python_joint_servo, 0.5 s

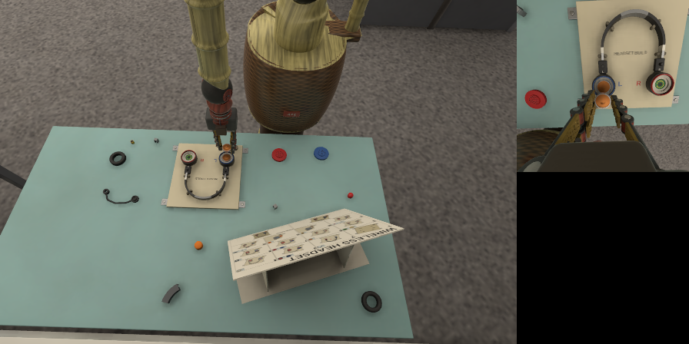R joints 38 32 24 123 0 1 -39, 328 -234 87, -1 0 -100, 1 -100 0, 32. Torso joints 364. Base. Camera 851 -122 887, -47 1 -88, -3 100 2
arm.servo_j([0.667, 0.551, 0.417, 2.149, 0.000, 0.026, -0.673])
arm.gripper.move(0.032)
torso.move(0.364)
base.move(0.000, 0.000, 0.000)

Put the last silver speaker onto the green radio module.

arm.servo_j([0.850, 0.647, 0.361, 1.923, 0.007, 0.209, -0.861])
arm.gripper.move(0.022)
